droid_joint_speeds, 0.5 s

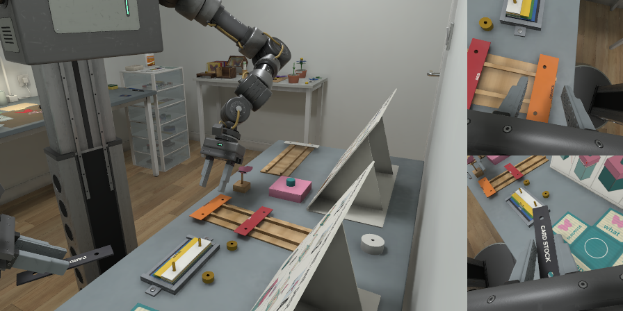R joints 48 62 -83 94 -26 21 -140, 472 -291 144, 21 76 -62, 96 -27 0, 27. L joints 37 46 -81 114 -37 -25 -133, 354 136 78, 11 -56 -82, -98 -20 0, 50. Torso joints 884. Base. Camera 990 -407 487, -66 65 -37, 71 70 -3

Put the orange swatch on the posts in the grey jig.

[0.00, 0.00, 0.00, 0.00, 0.00, 0.00, 0.00, 0.80, -0.04, 0.01, -0.01, -0.06, 0.05, 0.04, -0.09, 0.55, 0.000, 0.000, 0.000, 0.000]
